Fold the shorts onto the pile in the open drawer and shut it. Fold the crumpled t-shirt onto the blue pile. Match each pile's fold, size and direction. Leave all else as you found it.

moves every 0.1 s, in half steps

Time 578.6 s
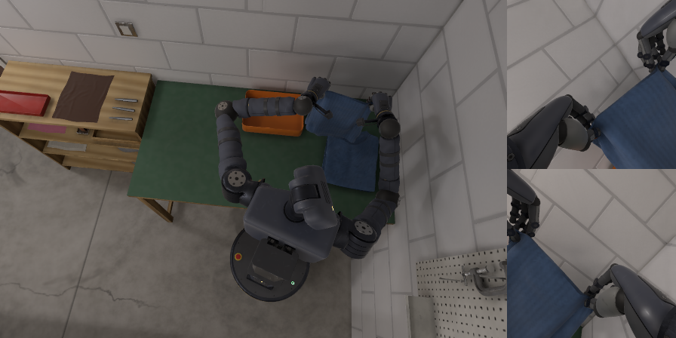C569 R629779429502587550505450587000t513540625i522552626m509555627r487547622l472549609e642807330 L581779443527587542452550428001t519460624i521442626m504447628r487453621l473451610e476771412

R541498534502494499500 L537498522502492499500e541492506
R541498534502494499500 L537498522502492499500
R543498533503494501500 L538498524503492498500
R543498533504494500500 L539498523502494496500
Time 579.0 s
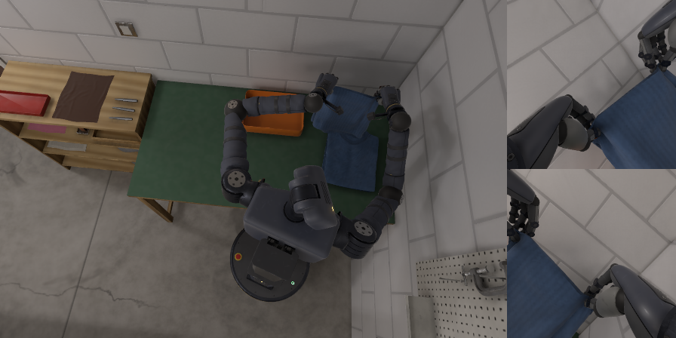C569 R637779436501586550502450586000t513540625i522552626m509555627r487547622l472549609e644803332 L588779448526586544456551426001t519460624i521442626m504447628r487453621l473451610e486770413

R543498533504492500500 L540498525501494497500
R543500533502492499500 L540500525502492499500
R545498532502494499500 L540500525503492498500
R544500530503494501500 L540500525503494498500
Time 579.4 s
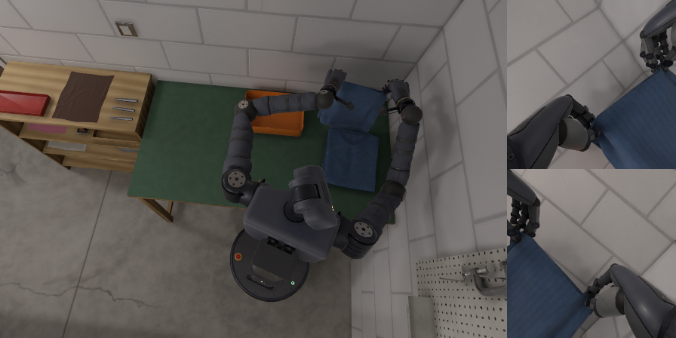C569 R648779444498585552496448585000t513540625i522552626m509555627r487547622l472549609e645798334 L598779454524585547461552424001t519460624i521442626m504447628r487453621l473451610e497770413

R544500530503494501500 L540498525502494499500
R544500530504496500500 L542500524503496498500e543492493
R545502529 L542502526505498497500
R544506527504500500500 L542504526
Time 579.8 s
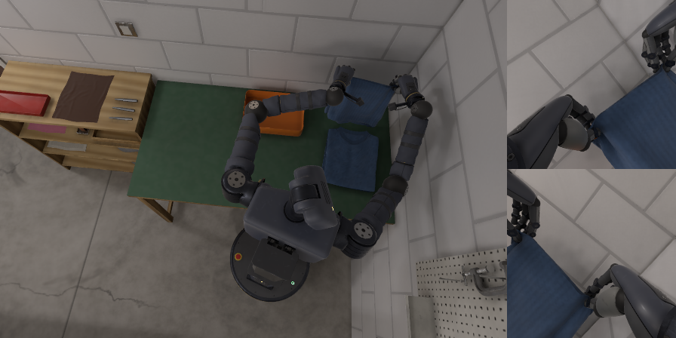C569 R658779451496584554494446584000t513540625i522552626m509555627r487547622l472549609e645792338 L608779460524584549463554425001t519460624i521442626m504447628r487453621l473451610e506769411

R544508527506500499500 L543508525503500498500
R543512525504500500500 L543512525505500497500
R544512523504502500500 L543514525505500497500
R538510521504502500500 L539512523505500497500
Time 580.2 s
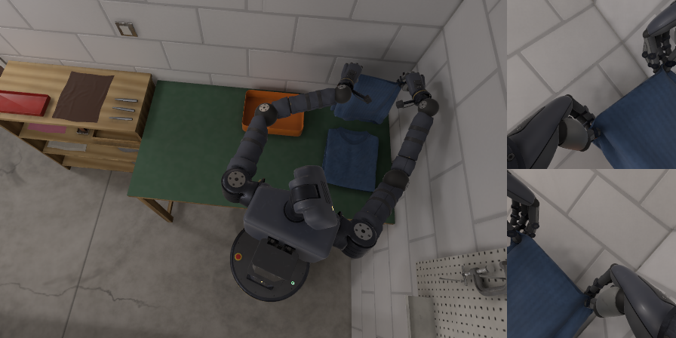C569 R668782457496582557495443582000t513540625i522552626m509555627r487547622l472549609e644786342 L618782466525582551464557426001t519460624i521442626m504447628r487453621l473451610e517770408

R532510518504500500500 L532510518
R526506512 L524506513503500498500t503459475
R517504509 L517504509
R507500503502500499500
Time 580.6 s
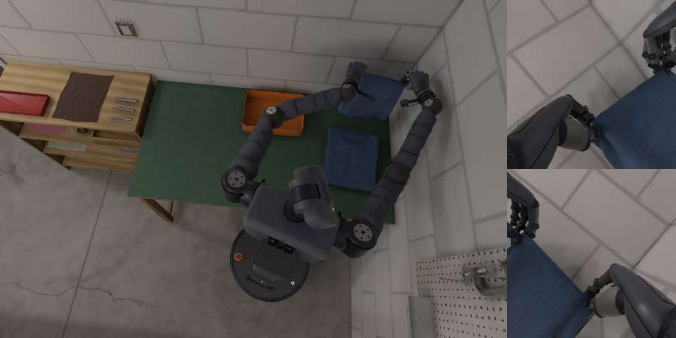C569 R672784460496581558494442581000t513540625i522552626m509555627r487547622l472549609e642779345 L623784469526581553464559427001t519460624i521442626m504447628r487453621l473451610e523770405

L500498500
hold
hold
R500500500
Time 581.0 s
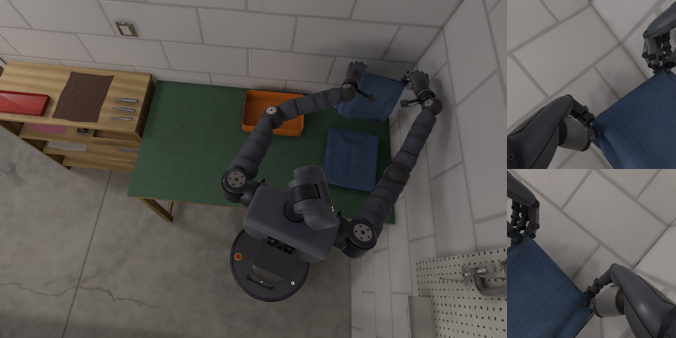C569 R672784460496581559494441581000t513540625i522552626m509555627r487547622l472549609e642780345 L623784469526581553464559427001t519460624i521442626m504447628r487453621l473451610e524770405

hold
hold
L498498501
hold
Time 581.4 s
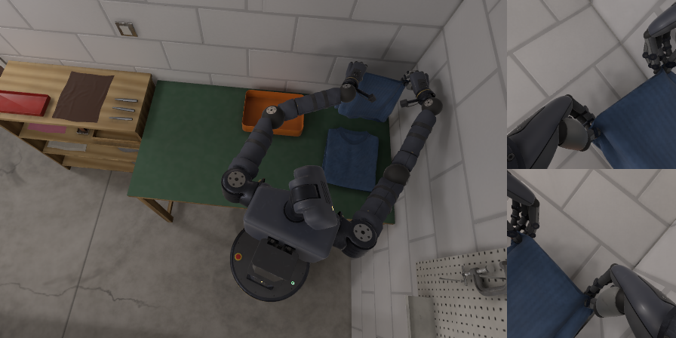C569 R673784460496581559494441581000t513540625i522552626m509555627r487547622l472549609e642779345 L623784470526581553464559427001t519460624i521442626m504447628r487453621l473451610e524770405

hold
hold
hold
hold
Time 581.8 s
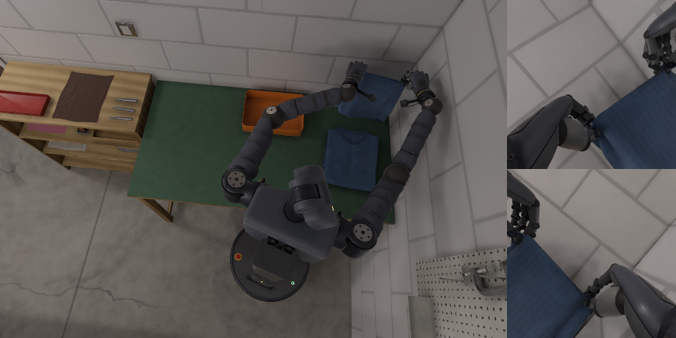C569 R673784460496581559494441581000t513540625i522552626m509555627r487547622l472549609e642779345 L623784470526581553464559427001t519460624i521442626m504447628r487453621l473451610e524770405

hold
hold
hold
hold
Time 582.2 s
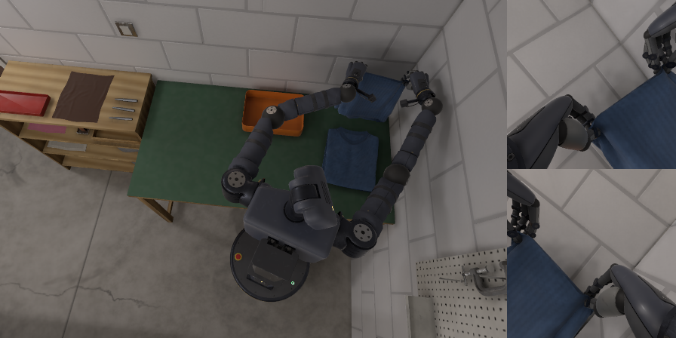C569 R673784460496581559494441581000t513540625i522552626m509555627r487547622l472549609e642779345 L623784470526581553464559427001t519460624i521442626m504447628r487453621l473451610e524770405

hold
hold
hold
hold
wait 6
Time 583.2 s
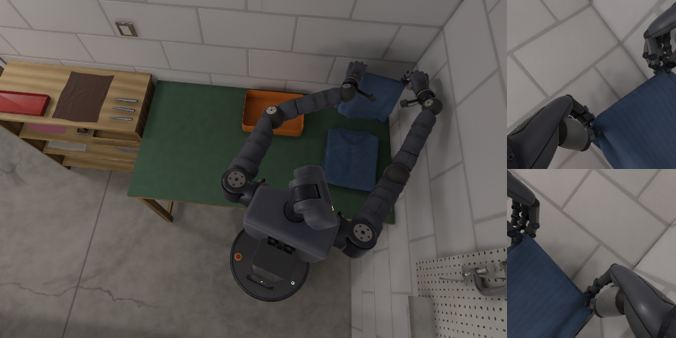C569 R673784460496581559494441581000t513540625i522552626m509555627r487547622l472549609e642779345 L623784470526581553464559427001t519460624i521442626m504447628r487453621l473451610e524770405

R500504500 L498504501
R500510500 L498512501
R500518500498500501500 L499520503497500499500
R501526502 L499526503e503504501
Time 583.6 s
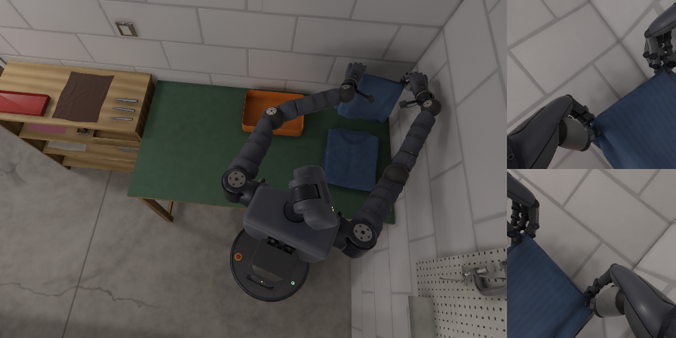C569 R673787460496581558495442581000t513540625i522552626m509555627r487547622l472549609e642780345 L623787470526582552464558427001t519460624i521442626m504447628r487453621l473451610e524772405

R499532503497500499500 L501532502498500501500
R498534501 L501534502498500501500
R500536500497500499500 L499536498497500502500
R499536498496500500500 L498536497497500502500
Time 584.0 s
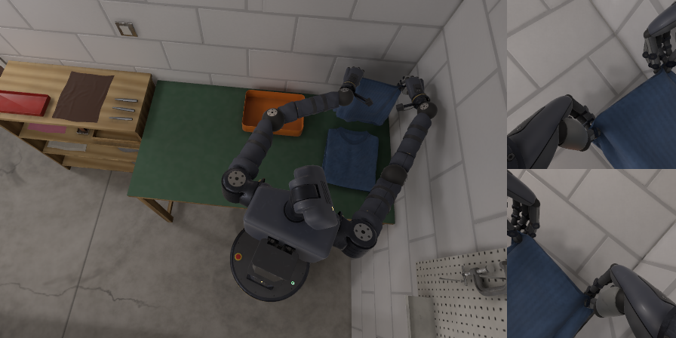C569 R673794460496582557495443582000t513540625i522552626m509555627r487547622l472549609e641782346 L623794470525583551463556426001t519460624i521442626m504447628r487453621l473451610e524774404

R497532490496500500500 L497534490496500500500
R496532481497500499500 L497532483
R496528477497500499500 L496528477498498501500
R495526473497500499500 L493526474497498502500
